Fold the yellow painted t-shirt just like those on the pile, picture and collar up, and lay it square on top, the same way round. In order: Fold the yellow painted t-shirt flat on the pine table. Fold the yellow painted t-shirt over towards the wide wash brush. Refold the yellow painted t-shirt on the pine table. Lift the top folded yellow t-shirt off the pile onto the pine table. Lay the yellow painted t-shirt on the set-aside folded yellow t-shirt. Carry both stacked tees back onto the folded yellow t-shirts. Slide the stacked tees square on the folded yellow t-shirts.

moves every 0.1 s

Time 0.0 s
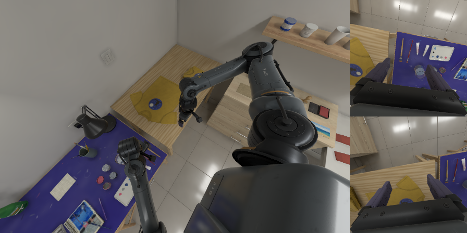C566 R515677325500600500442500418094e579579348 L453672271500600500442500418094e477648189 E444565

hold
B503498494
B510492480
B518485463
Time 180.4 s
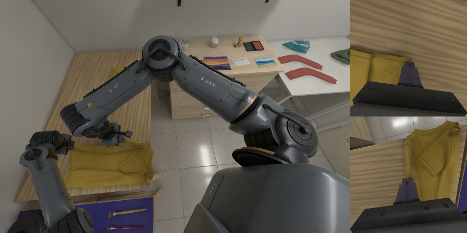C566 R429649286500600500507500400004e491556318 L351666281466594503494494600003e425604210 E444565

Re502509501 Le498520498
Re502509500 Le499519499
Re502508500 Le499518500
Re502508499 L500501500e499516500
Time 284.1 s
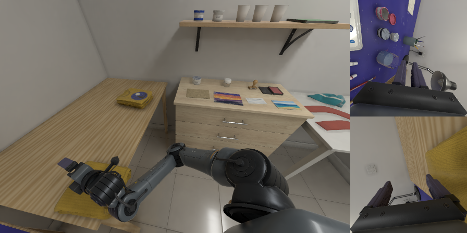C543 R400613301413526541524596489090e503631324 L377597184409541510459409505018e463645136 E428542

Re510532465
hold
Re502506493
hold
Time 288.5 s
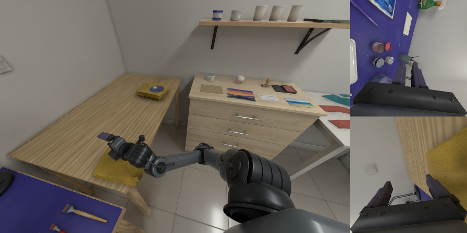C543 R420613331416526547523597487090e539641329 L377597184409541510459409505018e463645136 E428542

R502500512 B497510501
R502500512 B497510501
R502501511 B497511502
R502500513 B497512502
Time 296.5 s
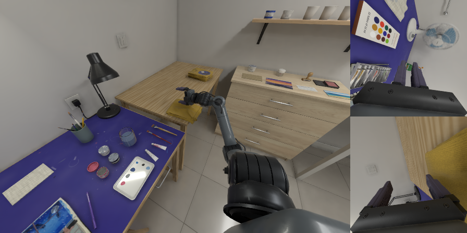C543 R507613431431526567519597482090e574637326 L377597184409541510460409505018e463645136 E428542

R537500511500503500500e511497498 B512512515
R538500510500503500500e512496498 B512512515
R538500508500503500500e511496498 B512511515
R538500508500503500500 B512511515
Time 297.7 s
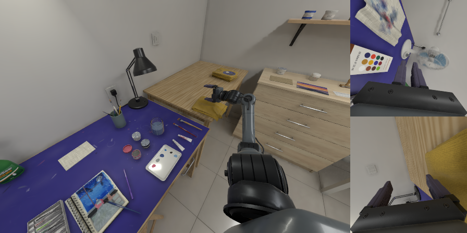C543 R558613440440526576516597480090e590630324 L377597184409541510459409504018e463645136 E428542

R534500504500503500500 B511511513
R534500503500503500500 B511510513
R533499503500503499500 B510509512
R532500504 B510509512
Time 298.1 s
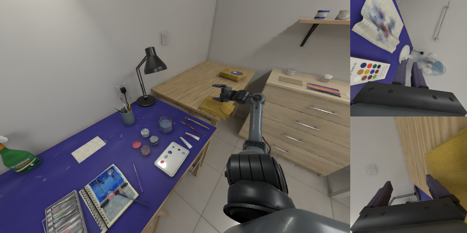C543 R574613442444526578515597479090e596626323 L377597184409541510460409505018e463645136 E428542

R530500503500502500500 B510509512
R529500502500503500500 B509509511
R528500501500503500500 B509509510
R527500501500502500500e506491501 B509508510
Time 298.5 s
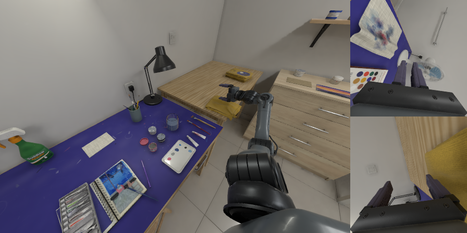C543 R587613442447526580515597478090e601621323 L377597184409541510460409505018e463645136 E428542

R525500501500502500500 B508507510
R523499502500502500500 B507507509
R523500502500502500500 B507507508
R521501500500502500500 B507506508
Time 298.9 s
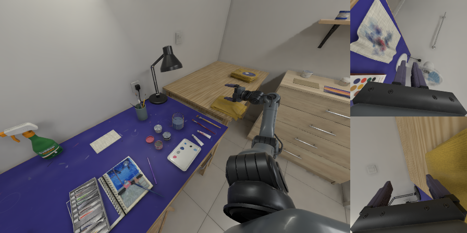C543 R597613443448526582514597478090e603617323 L377598184409541510460409504018e463645136 E428542

R519501500 B506506507
R517500501500501500500 B505505506
R516499500500501500500 B505504506
R514499500500502500500 B504504505
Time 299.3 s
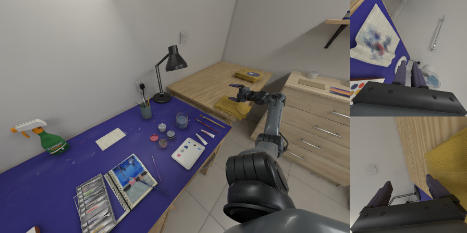C543 R605613442450526583513597478090e606613323 L377598184409541510459409504018e463645136 E428542

R511499501 B504504504
R509501500 B503503504
R508500500 B503502503
R507499500 B502502502
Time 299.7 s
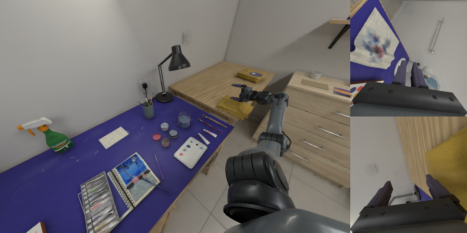C543 R609613442451526583513597478090e607611323 L377597184409541510460409505018e463645136 E428542

R505500500500501500500 B501501502
B501501501
R501501500
hold
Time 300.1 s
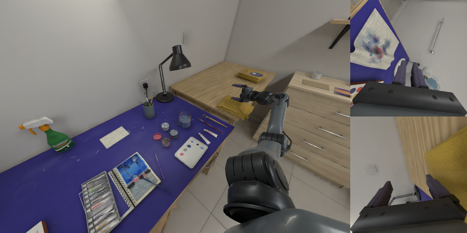C543 R610613442451526584513597478090e607610323 L377597184409541510460409505018e463645136 E428542

hold
R501499500
hold
hold
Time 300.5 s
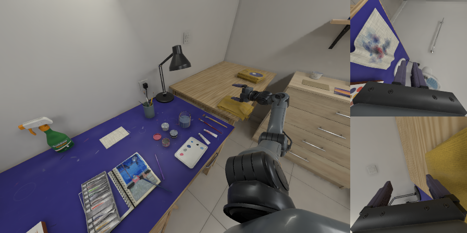C543 R610613442451526584513597478090e607610322 L377597184409541510459409504018e463645135 E428542

hold
hold
R503499495501502500504
R505498490501504500500
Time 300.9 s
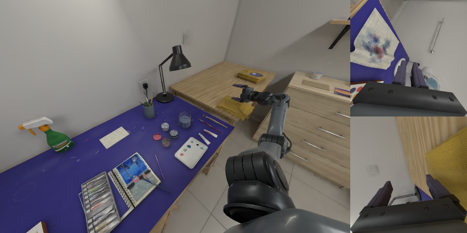C543 R611613441453525585512597478090e607612321 L377598184409541510459409504018e463645135 E428542

R505498486501505500500
R505497485502506501500
R507497485502506501500
R507497485502506500500
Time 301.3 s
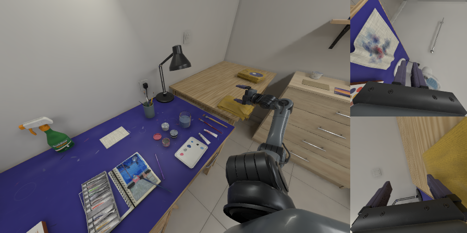C543 R613612435460523589510597479094e606621314 L377597184409541510460409505018e463645135 E428542

R507497484503507500500
R507498482503507500500
R507498480502507500500
R508498479502507501500e490520484
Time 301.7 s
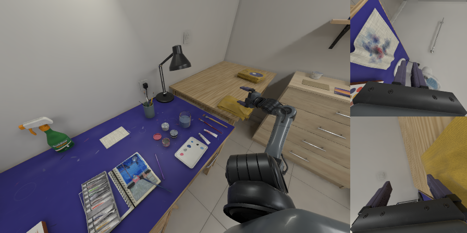C543 R616610427470520593508598482094e603630306 L377597184409541510460409505018e463645135 E428542

R509498478503508501500e488520483
R509498477503508500500e488519481
R508498475503508500500e487519480
R509499473503509501500e486519480
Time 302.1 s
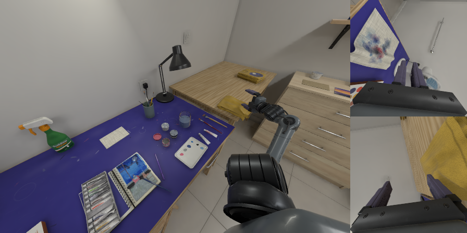C543 R620609415484515598505599486094e597639298 L377597184409541510459409505018e463645135 E428542

R509500473503509501500e484518479
R508501472503509500500e482517479
R508502472503509500500e481517480
R507504473503509500500
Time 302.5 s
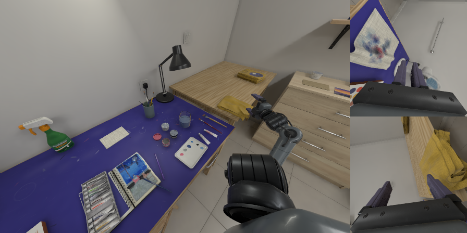C543 R623610403496511599503599489094e589647289 L377598184409541510460409504018e463645135 E428542

R507506474503509501500
R506507475503509501500
R505509477503508500500
R504511479503507500500
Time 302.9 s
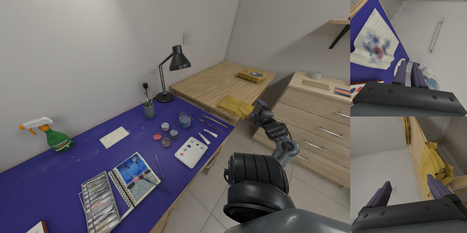C543 R626614391511506599501600494094e579653280 L377597184409541510460409505018e463645135 E428542

R504512482502506500500e474510488
R503513484502506500500
R502515487502506500500
R501516488502506500500
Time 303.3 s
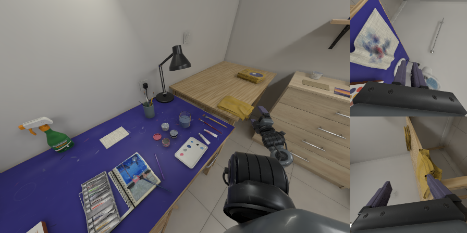C543 R627620384520503598501600496094e567657275 L377598184409541510460409504018e463645135 E428542

R501515490502506500500
R501515493502506501500
R500515495502505501500
R500514497501503500500
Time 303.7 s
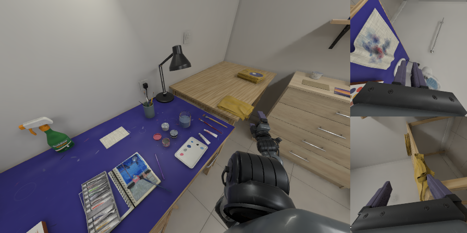C543 R627627381528501596500600499094e556659273 L377598184409541510460409504018e463645135 E428542

R500513498500502500500
R500512499e489501501
R500512500
R499511502501501500500
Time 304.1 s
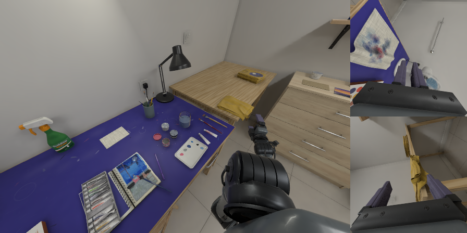C543 R627632381529501596500600499094e552660272 L377598184409541510460409505018e463645135 E428542

R499510502
R499510502
R499509502
R500508502
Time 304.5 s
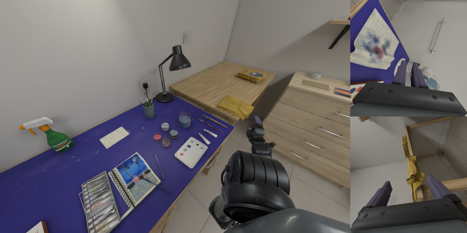C543 R627636382530500595500600500094e549660272 L377598184409541510459409505018e463645135 E428542

R500508503500501500500
R499507503
R499504502
hold
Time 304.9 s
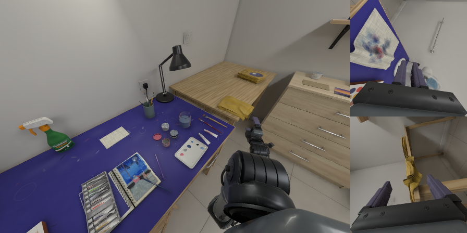C543 R627639383531500595500600500094e548660273 L377598184409541510460409504018e463645135 E428542

hold
hold
hold
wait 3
R501500501
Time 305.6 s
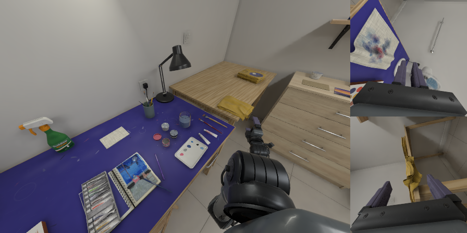C543 R627639383531500595500600500094e548660273 L377598184409541510460409505018e463645135 E428542

R501500503
R501501505
R501501506
R501501506
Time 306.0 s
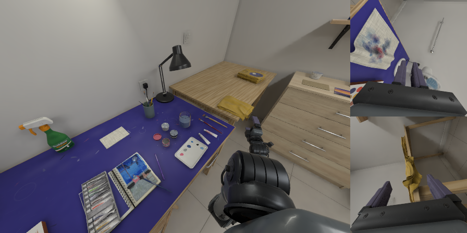C543 R627639385531500595500600500094e549660274 L377598184409541510460409505018e463645135 E428542

R501500505
R501500505
R501501505
R501501506
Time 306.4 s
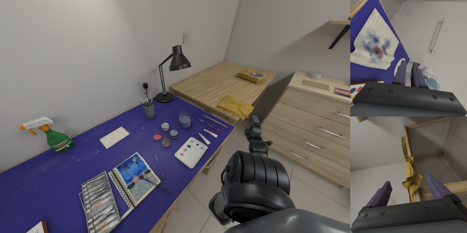C543 R628639387531500595500600500094e550660276 L377598184409541510459409505018e463645135 E428542

R501501506
R501500505e499501507
R501500505
R501501506
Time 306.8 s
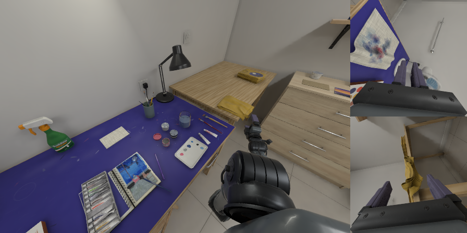C543 R628639389531500595500600500094e550660278 L377597184409541510459409505018e463645136 E428542

R501501506
R501500505
R501500505
R501501505
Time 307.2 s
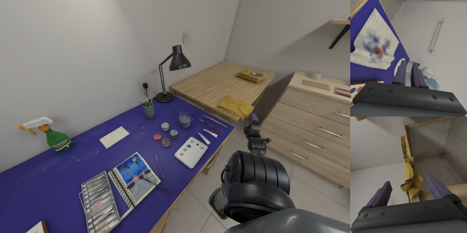C543 R629640392531500595500600500094e551660280 L377597184409541510459409505018e463645136 E428542

R501501505
R501501505
R501500506
R501500506
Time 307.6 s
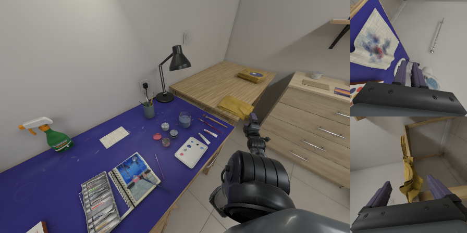C543 R629640394531500595500600500094e552660282 L377597184409541510459409505018e463645136 E428542

R501500505
R501500505
R501501505
R501501505
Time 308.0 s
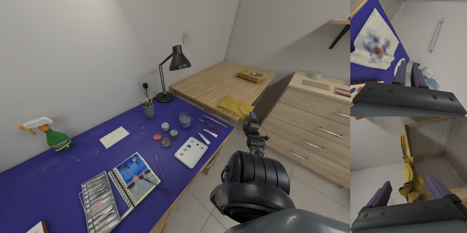C543 R630640397531500595500600500094e553659283 L377597184409541510459409505018e463645136 E428542

R501500505
R501500506
R501500506
R501500506
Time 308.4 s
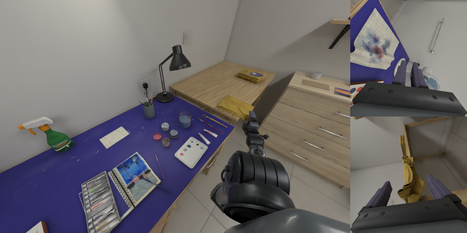C543 R630640399531500595500600500094e554659285 L377597184409541510459409505018e463645136 E428542

R501500505
R501500505
R501500505
R501500505e499499507
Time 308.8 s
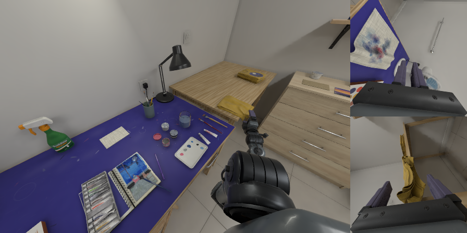C543 R631640401531500595500600500094e555659287 L377597184409541510459409505018e463645136 E428542

R501500506
R501500506
R501500505
R501500505
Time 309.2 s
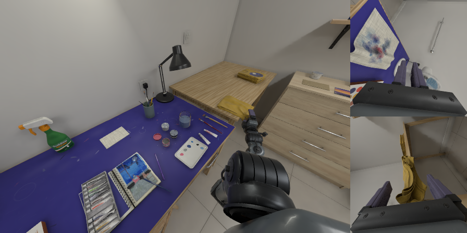C543 R631640404531500595500600500094e555658289 L377597184409541510460409504018e463645135 E428542

R501500505
R501499505
R501500506
R501501506
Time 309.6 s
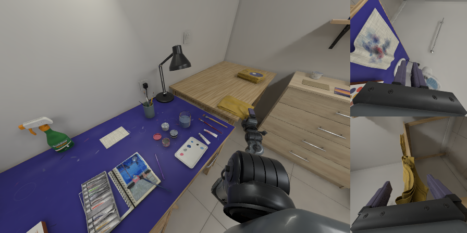C543 R632640406531500595500600500094e556658291 L377597184409541510460409505018e463645135 E428542

R501500505
R501499505
R501500505
R500500504
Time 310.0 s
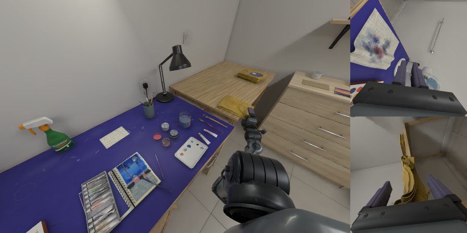C543 R632640408531500595500600500094e557658293 L377597184409541510459409505018e463645136 E428542

hold
hold
hold
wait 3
R501498500
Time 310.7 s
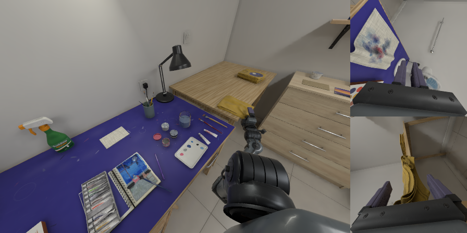C543 R632640409531500595500600500094e557658293 L377597184409541510460409505018e463645135 E428542

R501496499
R502495498
R502495498
R503495498
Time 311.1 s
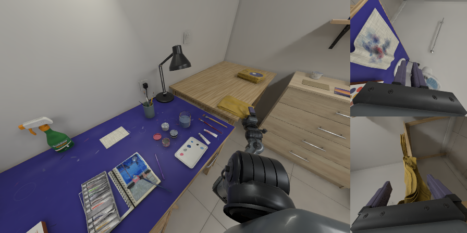C543 R633638409531500595500600500094e558657293 L377597184409541510460409505018e463645135 E428542

R503495497
R503495497
R502496498
R502496498
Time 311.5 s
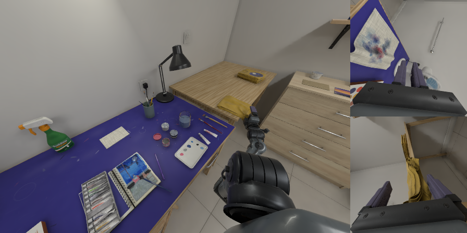C543 R634636407531500595500600500094e559657292 L377597184409541510460409505018e463645136 E428542

R502496498
R502496498
R502495498e500499502
R502495498e500499502
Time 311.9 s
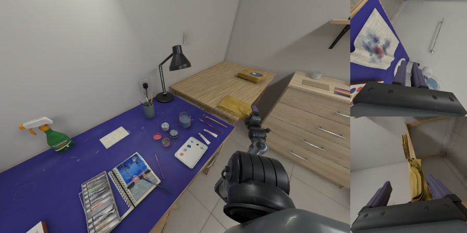C543 R635634406531500595500600500094e560657292 L377597184409541510460409505018e463645136 E428542

R502495498e501500501
R502494498
R501494499
R501495499
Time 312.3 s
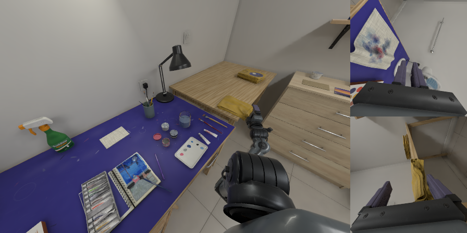C543 R636632406531500595500600500094e561657293 L377597184409541510459409505018e463645136 E428542

R500495500
R500494500
R500494500
R500494500
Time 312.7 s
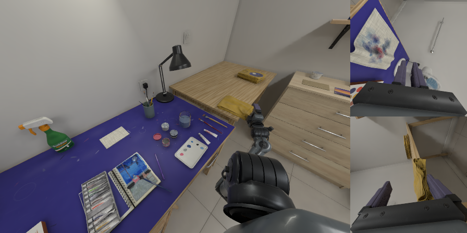C543 R636629405531500595500600500094e561657293 L377597184409541510460409505018e463645135 E428542

R499494501
R498496502
R497498503
R496500504
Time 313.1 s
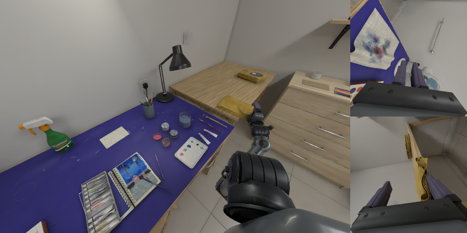C543 R635627406531500595500600500094e561657294 L377597184409541510459409504018e463645135 E428542

R496500504
R497500503
R497500503
hold
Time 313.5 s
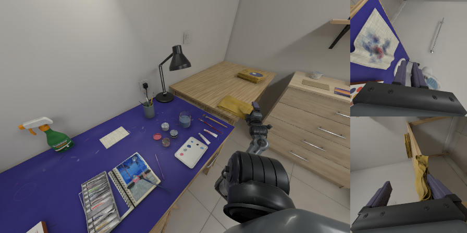C543 R634627408531500595500600500094e561657294 L377597184409541510460409505018e463645135 E428542

hold
hold
R500502500500500500494
R500504500
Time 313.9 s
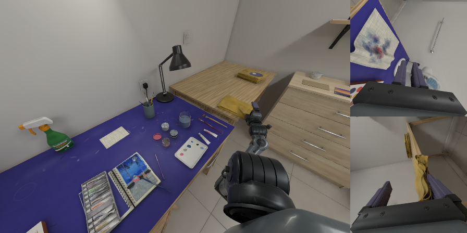C543 R634628408531500595500600500094e560657294 L377597184409541510460409505018e463645135 E428542

R499505500500500500494
R499506500
R500506500
R500505500
